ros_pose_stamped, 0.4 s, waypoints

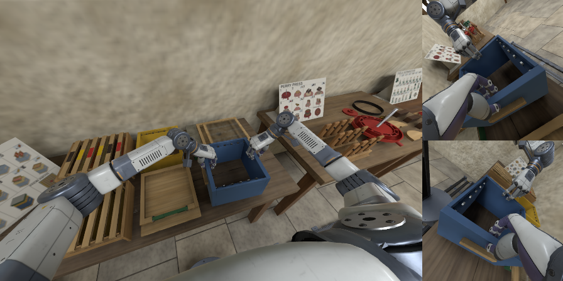R 481 -367 175, 0 0 -100, 7 100 0, 13, tips 15 35 124, 23 62 126, 7 62 125, -10 40 59, -21 40 54. L 496 -121 176, -1 0 -100, 7 100 0, 12, tips 16 -32 124, 27 -59 125, 1 -60 125, -9 -40 59, -21 -39 54. Base. Head -17 46. Camera 131 -26 742, 66 -20 -72, -30 -96 0
right_pose: {position: {x: 0.4806, y: -0.3673, z: 0.1754}, orientation: {x: -0.036, y: -0.999, z: -0.002, w: 0.002}}
right_gripper: {position: 0.0126}
right_thumb: {thumb_x: 0.0152, thumb_y: 0.0345, thumb_z: 0.1239}
right_index: {index_x: 0.0227, index_y: 0.0619, index_z: 0.1255}
right_middle: {middle_x: 0.0065, middle_y: 0.0622, middle_z: 0.1251}
right_ring: {ring_x: -0.0097, ring_y: 0.0404, ring_z: 0.0591}
right_little: {little_x: -0.0212, little_y: 0.0397, little_z: 0.0537}
left_pose: {position: {x: 0.4965, y: -0.1207, z: 0.1757}, orientation: {x: -0.034, y: -0.999, z: 0.000, w: 0.003}}
left_gripper: {position: 0.0125}
left_thumb: {thumb_x: 0.0159, thumb_y: -0.0321, thumb_z: 0.1244}
left_index: {index_x: 0.0274, index_y: -0.0595, index_z: 0.1253}
left_middle: {middle_x: 0.0014, middle_y: -0.0596, middle_z: 0.1250}
left_ring: {ring_x: -0.0095, ring_y: -0.0401, ring_z: 0.0590}
left_little: {little_x: -0.0211, little_y: -0.0395, little_z: 0.0535}
base: {forward: 0.0000, left: 0.0000, turn_left: 0.000}
head: {pan: -0.299, tilt: 0.801}

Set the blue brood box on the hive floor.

right_pose: {position: {x: 0.4828, y: -0.3261, z: 0.2354}, orientation: {x: -0.042, y: -0.999, z: -0.001, w: 0.000}}
right_gripper: {position: 0.0000}
right_thumb: {thumb_x: 0.0201, thumb_y: 0.0717, thumb_z: 0.1040}
right_index: {index_x: 0.0199, index_y: 0.0401, index_z: 0.1165}
right_middle: {middle_x: 0.0051, middle_y: 0.0421, middle_z: 0.1149}
right_ring: {ring_x: -0.0097, ring_y: 0.0418, ring_z: 0.0565}
right_little: {little_x: -0.0215, little_y: 0.0415, little_z: 0.0507}
left_pose: {position: {x: 0.4987, y: -0.0796, z: 0.2357}, orientation: {x: -0.039, y: -0.999, z: 0.000, w: 0.001}}
left_gripper: {position: 0.0000}
left_thumb: {thumb_x: 0.0201, thumb_y: -0.0717, thumb_z: 0.1041}
left_index: {index_x: 0.0201, index_y: -0.0386, index_z: 0.1162}
left_middle: {middle_x: 0.0053, middle_y: -0.0397, middle_z: 0.1149}
left_ring: {ring_x: -0.0095, ring_y: -0.0407, ring_z: 0.0579}
left_little: {little_x: -0.0209, little_y: -0.0399, little_z: 0.0529}
base: {forward: -0.0001, left: 0.0005, turn_left: 0.001}
head: {pan: -0.301, tilt: 0.801}
